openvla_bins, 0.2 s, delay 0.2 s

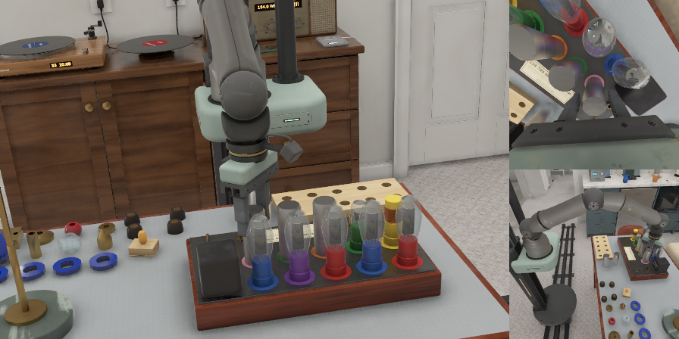R -1 88 1184, 7 92 40, -52 37 -77, 52. Base. Camera 675, -7 -92 -39

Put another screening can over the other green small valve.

127 103 120 128 128 128 121 128 128 128
